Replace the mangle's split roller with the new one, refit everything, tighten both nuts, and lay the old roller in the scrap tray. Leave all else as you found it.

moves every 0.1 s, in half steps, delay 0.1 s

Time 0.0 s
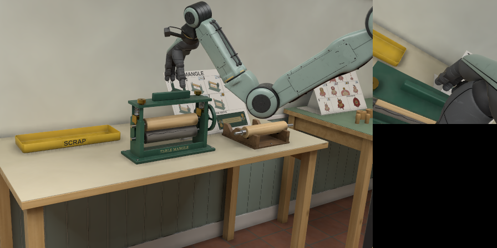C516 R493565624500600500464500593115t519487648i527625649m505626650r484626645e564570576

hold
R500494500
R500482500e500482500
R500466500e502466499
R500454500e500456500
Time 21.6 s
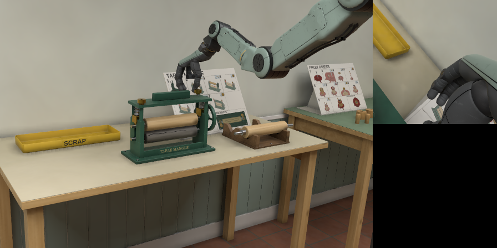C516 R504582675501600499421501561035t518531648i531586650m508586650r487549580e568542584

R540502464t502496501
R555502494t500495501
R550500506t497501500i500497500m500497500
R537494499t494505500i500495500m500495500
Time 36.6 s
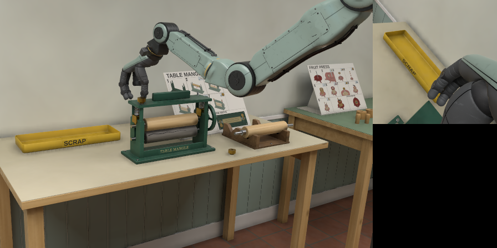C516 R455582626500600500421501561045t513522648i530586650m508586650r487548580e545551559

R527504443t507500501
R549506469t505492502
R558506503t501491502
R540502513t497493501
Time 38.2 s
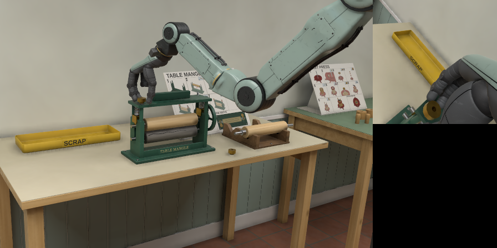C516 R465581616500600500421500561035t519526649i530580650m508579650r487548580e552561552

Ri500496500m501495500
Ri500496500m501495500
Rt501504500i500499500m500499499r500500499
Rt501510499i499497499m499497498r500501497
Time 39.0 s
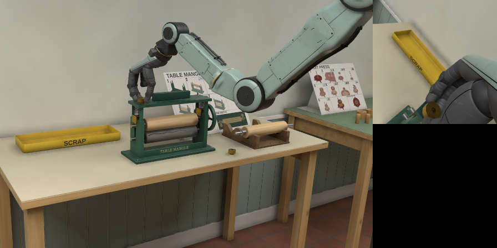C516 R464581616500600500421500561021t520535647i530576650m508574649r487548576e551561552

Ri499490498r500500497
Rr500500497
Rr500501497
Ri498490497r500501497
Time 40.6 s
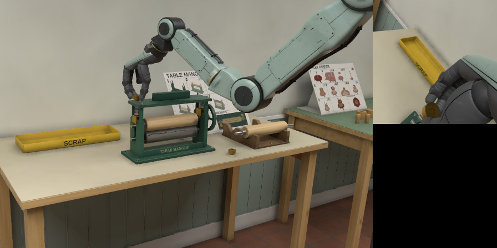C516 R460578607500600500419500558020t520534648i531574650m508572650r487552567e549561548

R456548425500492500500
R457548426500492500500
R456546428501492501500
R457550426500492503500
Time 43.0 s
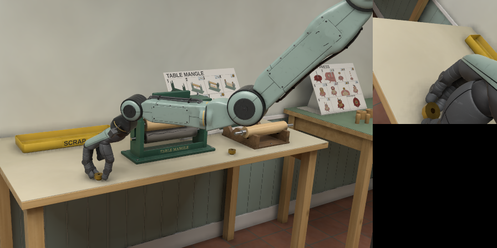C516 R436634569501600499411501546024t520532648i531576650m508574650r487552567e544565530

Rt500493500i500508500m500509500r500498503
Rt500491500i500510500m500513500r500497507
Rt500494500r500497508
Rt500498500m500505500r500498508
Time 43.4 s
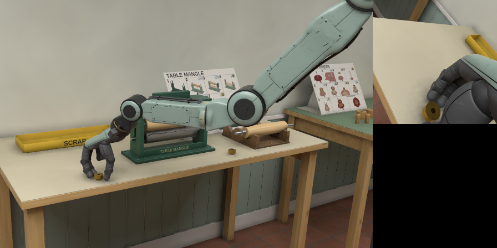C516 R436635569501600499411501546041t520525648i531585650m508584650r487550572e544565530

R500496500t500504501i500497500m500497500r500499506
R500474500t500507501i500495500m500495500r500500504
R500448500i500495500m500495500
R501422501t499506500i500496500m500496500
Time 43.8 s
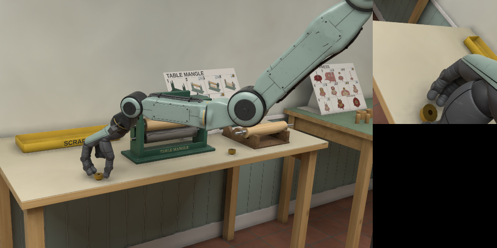C516 R435631569500600499411501546036t520528649i531583650m508583650r487548579e545565530

R501406501t500505498i500497499m500497499
R503400503t500502500i500499500m500498500
R506400508i500499500
R518404522499504499500
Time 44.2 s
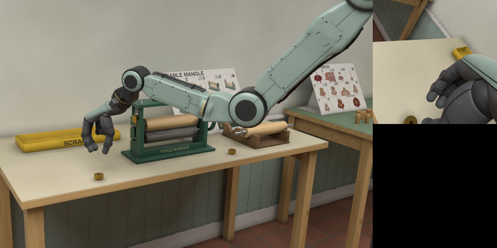C516 R436610569500600499411500546028t520533648i531580650m508580650r487549579e545565530

R528410537499508499500
R538422553499510499500
R546434562499512499500
R551448571500514497500
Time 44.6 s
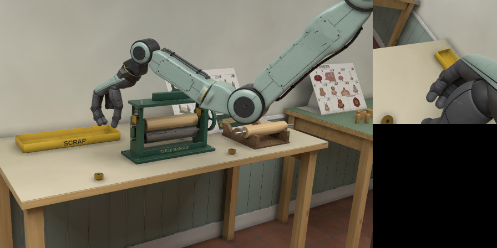C516 R443591578499600499414500552028t520533649i531579650m508580650r487549579e545564534

R554456576501516499500
R557462579501516499500
R559466578499516499500
R559468578499516499500
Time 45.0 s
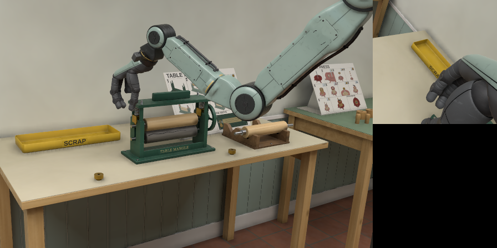C516 R455581595500600499421500561028t520533649i531579650m508580650r487549579e548564540

R559468580501516499500
R557466579501516499500
R559468578501518499500
R559468578501516499500
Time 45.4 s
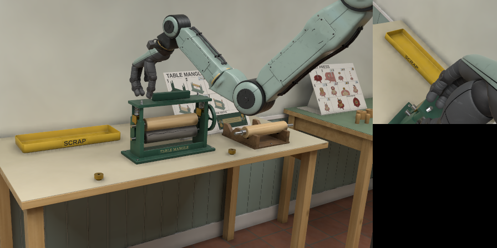C516 R469574613499600499429500571028t520533649i531579650m508580650r487549579e551562549

R557468579500516500500
R556468578500516500500
R557472576501516499500
R554486574503516500500
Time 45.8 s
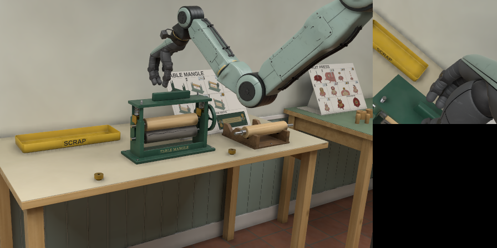C516 R482567630499600499439500579028t520533649i531579650m508580650r487549579e554558558

R548506565501514499500
R529532539501508499500
R509544511
R500534497
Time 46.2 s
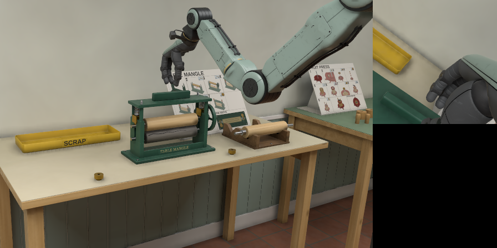C516 R490571642500600500446500584028t520533649i531579650m508580650r487549579e558557563

hold
hold
hold
R500520500
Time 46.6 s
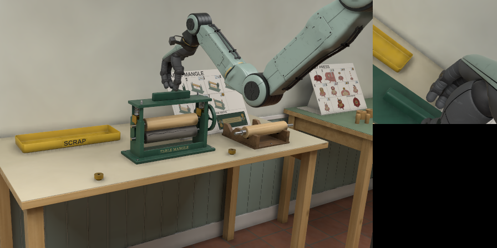C516 R490573641500600500446500584028t520533649i531579650m508580650r487549579e559559562

R499538499500502500500t500503500i500499500m500498500
R497540497t500506500i500495500m500495500
R499530499t500506500m500495500
R500516500t500506500i500495500m500495500
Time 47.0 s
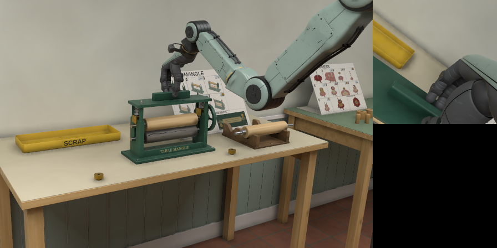C516 R490580641500600500446500584022t520536649i531577650m508577650r487549579e560561560

Rt500506500i500495500m500495500
Rt500506500i500495500m500495500
Rt500500499i500495500m500494500
Rt500508497i499497499m500497498
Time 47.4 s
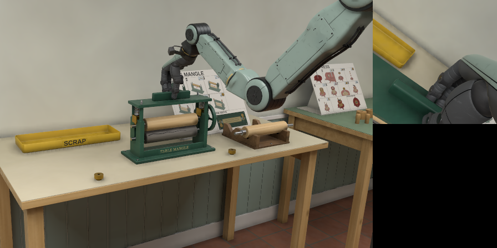C516 R490582641500600500446500584013t520540650i531572650m508572651r487549579e561562559

Rt501519493i498492497m499492496r500500497
Rt503531488i498488495m499488493r500500496
Rt504532487i498487494m499487493
Ri498486495r500500497
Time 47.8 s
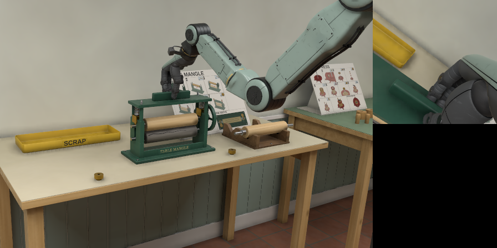C516 R490582641500600500446500584010t520542648i531571650m508571650r487549576e561562559

Rm499486494r500500497
Rr500500497
Rt503530488r500501497
Rm499486493r500501497
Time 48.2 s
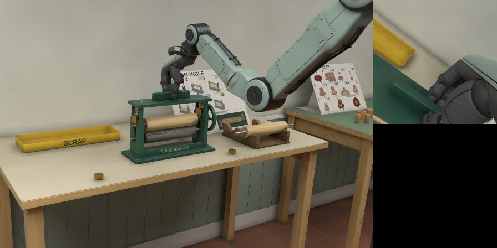C516 R490582641500600500446500584010t520542648i531571650m508571650r487549573e561562559

R500494500
R500488500r500501497
R500476500
R500462500
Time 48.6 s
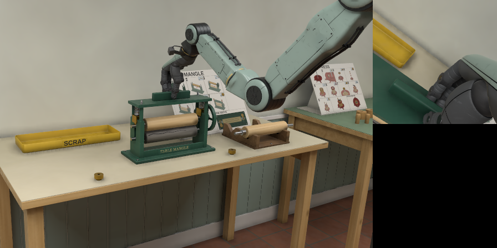C516 R490581641500600500446500584010t520542648i531571650m508571650r487550569e561562559

R500454500i497486494r500501498
R501452499
R501468499
hold
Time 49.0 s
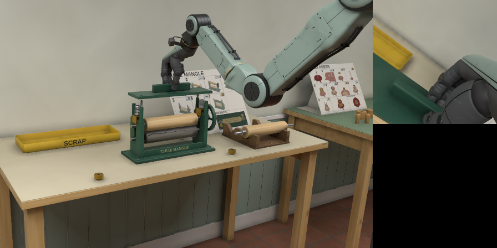C516 R490573641500600500446499584010t520542648i530571650m508571650r487551567e559559561

hold
hold
R501490499
hold
R501488487
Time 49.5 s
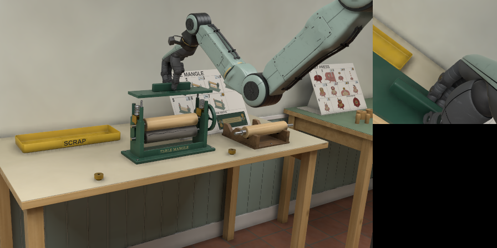C516 R490573641500600500446500584010t520542648i530571650m508571650r487551567e559559562

R499480466
R496474441500498500500
R495474418
R495478404
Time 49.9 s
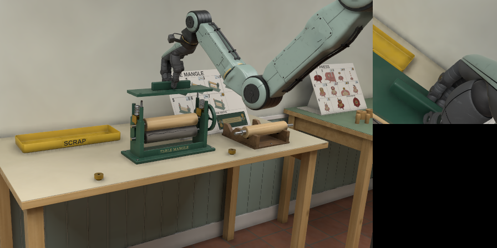C516 R489571635500600500446499584010t520542648i530572650m508571650r487551567e558561558

R494484401500498500500
R495504407
R495534418
R497562436
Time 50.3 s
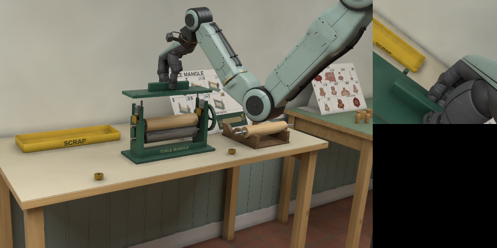C516 R488569614499600501445498584010t520542648i530571650m508571650r487551567e559568547

R499580458
R501590476
R501592490
R501592496
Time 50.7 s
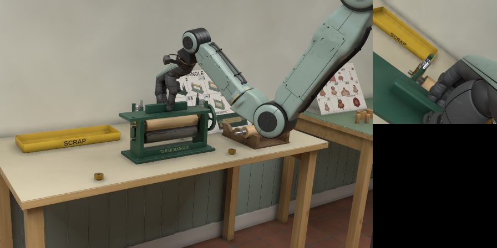C516 R487587604500600501445499584010t520542648i530571650m508571650r487551567e566575537

R500594497
R501594499
R501590499
R501580499
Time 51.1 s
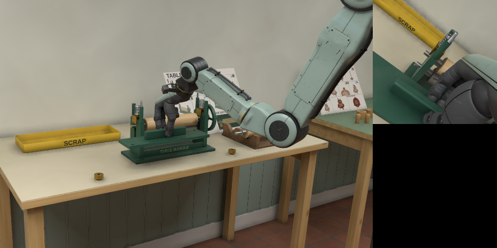C516 R487609603500600500445500583010t520542648i530572650m508571650r487551567e573580531

R501564499
R501540499
R500512500
hold
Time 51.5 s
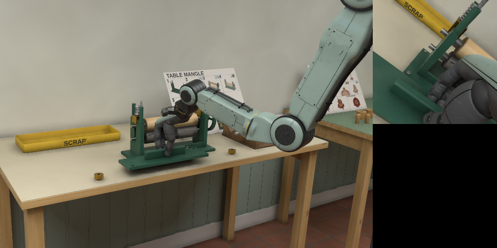C516 R487625603500600500445500583010t520542648i530572650m508571650r487551567e576581529

hold
hold
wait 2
R501492499
hold
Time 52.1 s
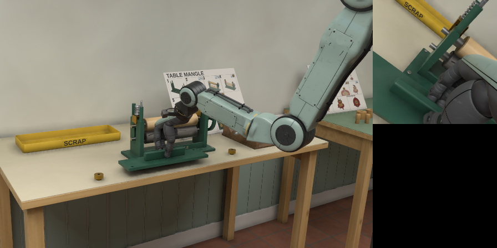C516 R487626603500600500445499583010t520542648i530572650m508571650r487551567e576581529

R501492499
hold
Rt503529489m499485493
R501496499
R500504500
R500512500501498501500
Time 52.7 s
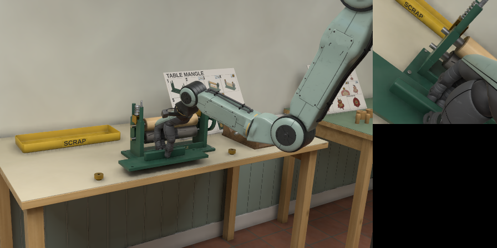C516 R487626603500600500445499583010t520542649i530572650m509571650r487551567e576581529

R501516501
R501520501t502522492i499489496m499489494
R500514500t501508498i500496499m500496498
R500506500t500499500i500501500m500501500
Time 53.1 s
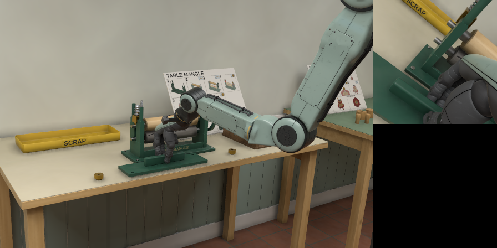C516 R487631603499600501444499583010t520542649i531572650m509571650r487551567e577581529

R501500499
Ri499501500m500501500
Rt500500499i500501500m500501500
R501500499t500498500i500503500m500503500
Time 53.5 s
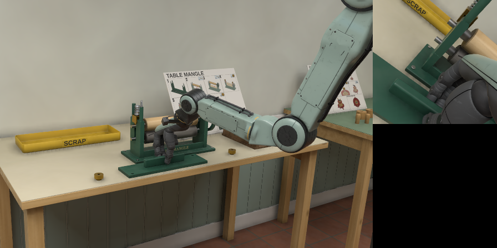C516 R487631603499600501444498583014t520540649i530573650m509573650r487551567e577581529

Rt500492500i500507500m500507500r500499504
Rt500490500i500509500m500508500r500497507
Rt500493500i500506500m500505500r500498509
Ri500502500r500498507
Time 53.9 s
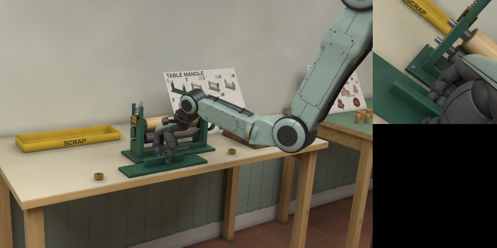C516 R487631603499600501444498583030t520532649i530581650m509581650r487549572e577581528

Ri500499500r500500505
Rr500500503
R500500500r500500502
hold
Rr500500501
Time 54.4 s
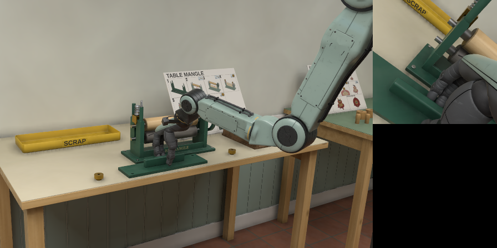C516 R487631603499600501444498583032t520531649i530581650m509581650r487548579e577581528

R500500500
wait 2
R500472500t500498500i500502500m499502500
R500440500
R500416500
R500400500
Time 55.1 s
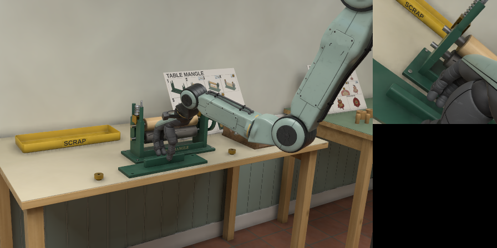C516 R487625603499600501444498583034t520529649i530582650m508583650r487548580e577581529

R499392501
R497392503500496497500
R493396504500486497500
R488402510501476499500
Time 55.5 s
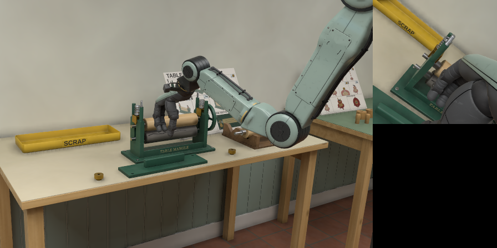C516 R487602603499600502443498582035t519529649i530583650m508583650r487548580e572579532

R479418516503466497500
R475436518503460497500
R471452522503452497500
R468462525504444498500
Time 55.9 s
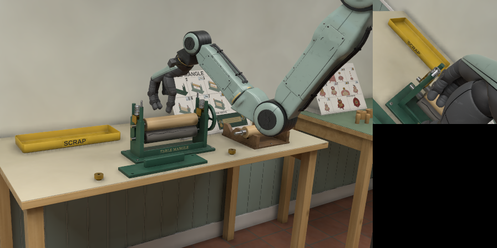C516 R483584606500600504425497566035t520529649i530583650m508583650r487548580e565573541

R467470524504442498500
R467480524504442498500
R465486525504442498500
R465488525503442500500
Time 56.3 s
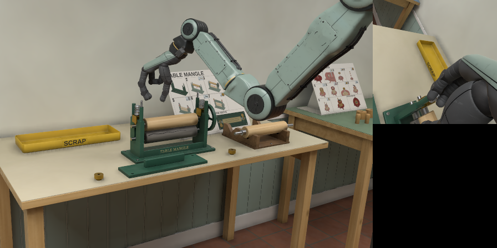C516 R475577612500600507404498527035t520529649i530583650m508583650r487548580e559565552

R467490526503442500500
R467490524504444498500
R468494522504448498500
R472496521503450500500
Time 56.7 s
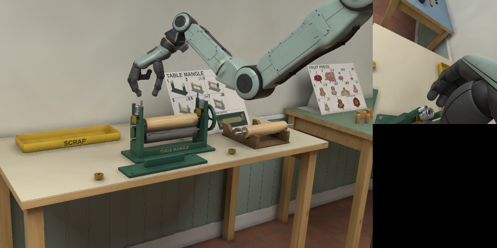C516 R468575617498599510402499483035t520529649i530583650m508583650r487548580e552552564

R475504518503456500500
R476514516503462500500
R485530510503474500500
R493546504
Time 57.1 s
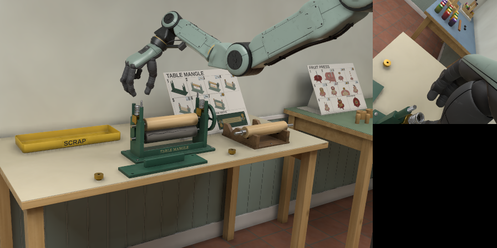C516 R462576621495599511414501450035t520529649i530583650m508583650r487548580e545536573

R500542500501498501500
R501520499
hold
R500498500
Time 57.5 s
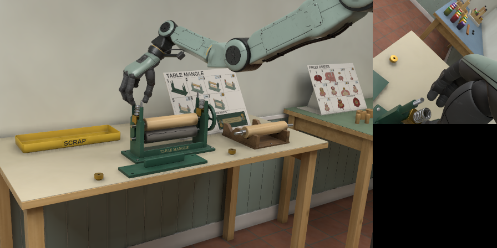C516 R461584622494599511416501445035t520529649i530583650m508583650r487548580e544535574

hold
hold
R499520501
R497540503499502499500
R497548503
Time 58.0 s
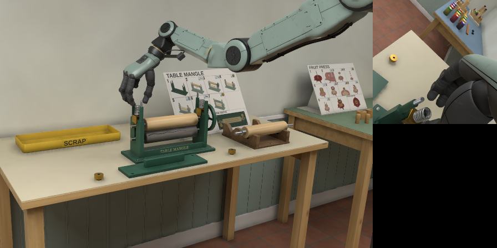C516 R461586622494599511416501445035t520529649i530583650m508583650r487548580e544535574

R499546501t500503500i500498500m500497500
R500540500t500506500i500495500m500494500
R501530499t500506500
R500516500t500506500i500495500m500494500
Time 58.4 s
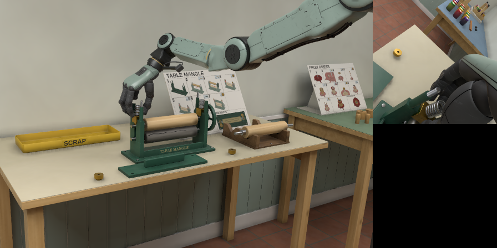C516 R460596623495599510416502446031t520531649i530581650m508581650r487548580e544534574

Rt500505500i500495500m500494500
Rt500501500i500495500m500499500
Rt500505498i500498499m500497498r500500499
Rt501512496i500496498m500495496r500500497
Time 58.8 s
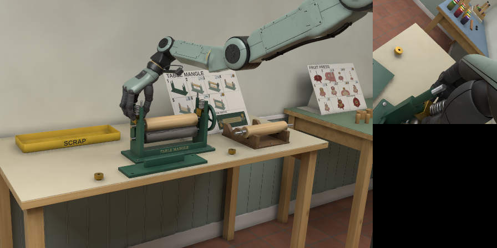C516 R460598622495599511416501446023t520535649i531577651m508576651r487548580e544534574

Rt502517495i499494498m500492496r500500496
Rt501515496
Ri499493498r500500497
Rr500500497
